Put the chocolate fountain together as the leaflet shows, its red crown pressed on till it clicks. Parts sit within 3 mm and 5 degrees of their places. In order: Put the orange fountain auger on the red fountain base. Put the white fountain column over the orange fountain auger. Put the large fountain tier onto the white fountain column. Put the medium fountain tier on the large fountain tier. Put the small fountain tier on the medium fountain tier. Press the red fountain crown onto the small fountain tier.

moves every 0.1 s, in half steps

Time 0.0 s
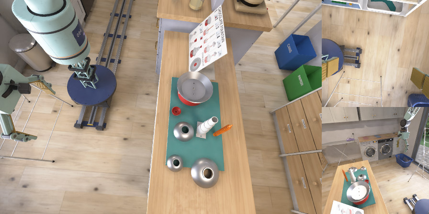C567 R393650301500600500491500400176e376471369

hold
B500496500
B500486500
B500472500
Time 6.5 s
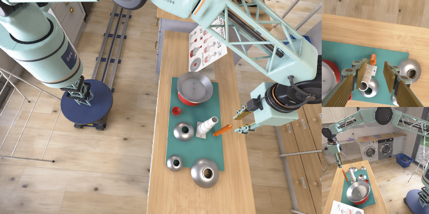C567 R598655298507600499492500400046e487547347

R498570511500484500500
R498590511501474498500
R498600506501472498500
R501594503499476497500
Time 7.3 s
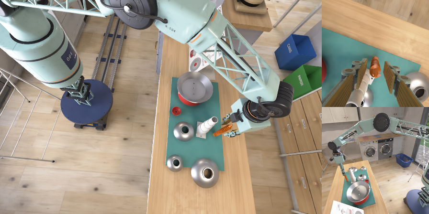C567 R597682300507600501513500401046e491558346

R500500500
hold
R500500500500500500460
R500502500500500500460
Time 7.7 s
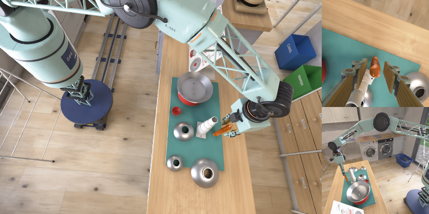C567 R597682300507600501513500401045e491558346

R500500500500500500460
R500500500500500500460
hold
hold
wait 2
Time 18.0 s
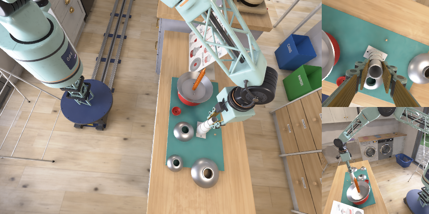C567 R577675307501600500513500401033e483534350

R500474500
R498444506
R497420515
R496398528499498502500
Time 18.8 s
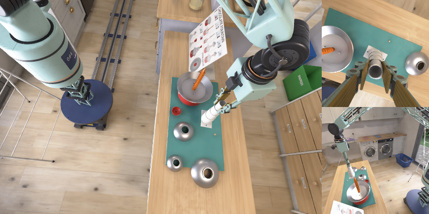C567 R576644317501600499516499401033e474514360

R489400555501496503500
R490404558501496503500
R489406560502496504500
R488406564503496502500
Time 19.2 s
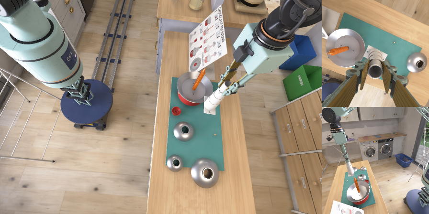C567 R573624329501600499518499402033e468502368

R488410569502496501500
R486416575502496501500
R487422580502496501500
R484434588502496501500
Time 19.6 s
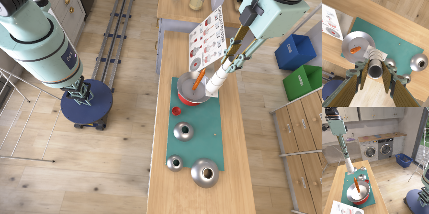C567 R571607344501600499521499402033e461491378

R483448594501496503500
R482474596501496503500
R484498588
R488514564
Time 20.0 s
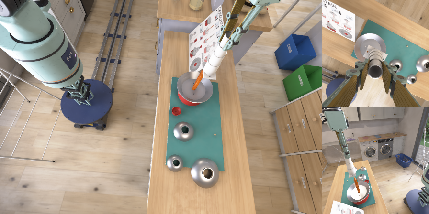C567 R567601363501600498524498403033e456483389

R493514539
R499508516504500501500
R499502504
hold
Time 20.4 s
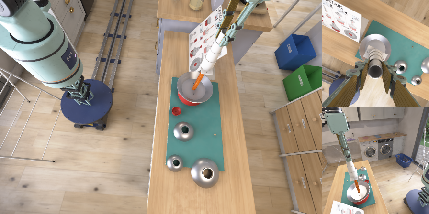C567 R566603368500600500524500403033e456483391

hold
R500516500
R500532500
R500546500
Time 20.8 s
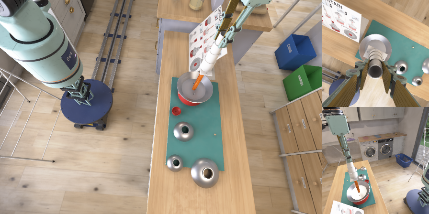C567 R566606368500600500524500403033e457483391

R500546500
R500546500
R500542500
R500538500
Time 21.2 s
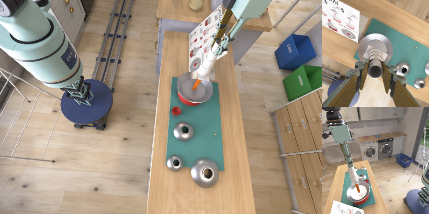C567 R566616368500600500524500403033e460486390

R500538500
R500548500
R497562501
R500582500
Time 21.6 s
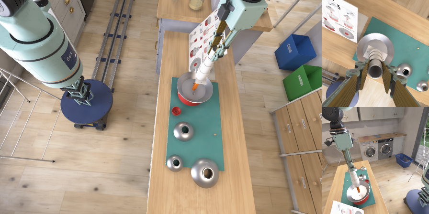C567 R566626368500600500524500403033e463489389

R500598500
R500602500
R500594500
R498572499
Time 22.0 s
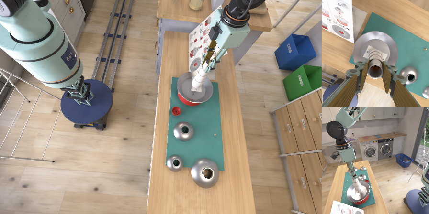C567 R566647368500600500524500403033e470498388

R500552500
R497532501
R500526500
R500522500
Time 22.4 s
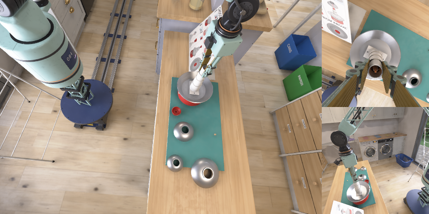C567 R566656368500600500523500403033e473501387

R500518500
R500510500
R500504500
hold
hold
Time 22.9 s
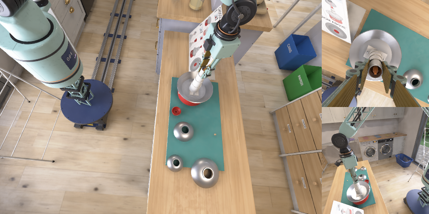C567 R566658368500600500523500403033e474502387

R500500500
hold
hold
hold
R500498500
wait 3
R500500500500500500540
R500500500500500500540
R500500500500500500540
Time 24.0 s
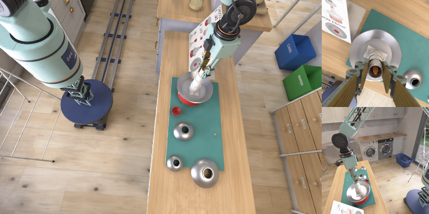C567 R566658368500600500524500403034e474502387

R500500500500500500540
R500500500500500500532
hold
hold
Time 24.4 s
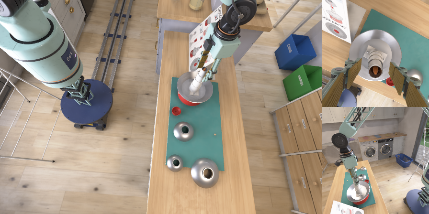C567 R566658368500600500524500403076e474502387

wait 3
R500498500
R500492500
R500476500
R501446498
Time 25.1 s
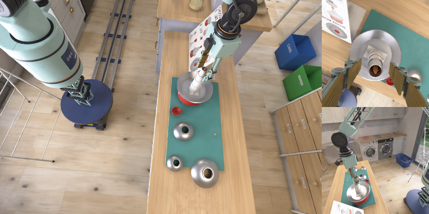C567 R566656368500600500524500403076e473501387

R501422491
R502422472500502500500
R503444449501504498500
R507474421504506498500
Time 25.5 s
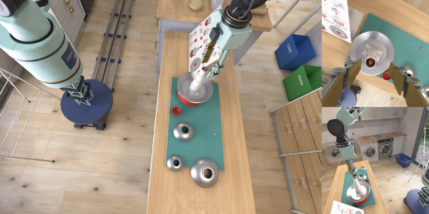C567 R567641363502600500522499403076e467495385

R506498401504506498500
R511522387502506497500
R509534389503508495500
R510540391502508494500
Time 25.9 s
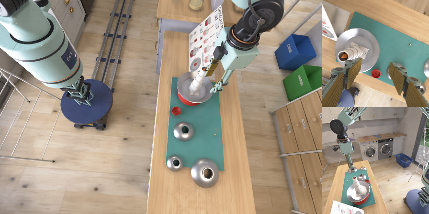C567 R569644341503600503518502402076e469501372

R509548393502508494500
R509550396502508494500
R509552396500508493500
R507554396500506493500
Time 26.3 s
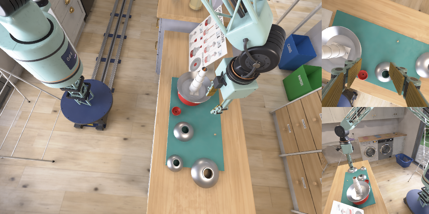C567 R570653319506600505512504401076e471511357

R508556397500508493500
R510558398500508493500
R509562400500508493500
R509562400500508493500
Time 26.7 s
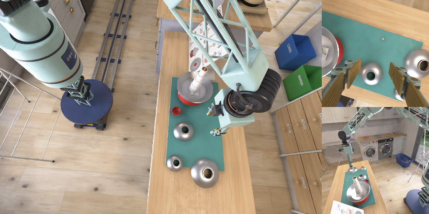C567 R572665299509599507508506400076e474524343

R509562400501508491500
R509564400501508491500
R508564402499508490500
R509564403498508492500
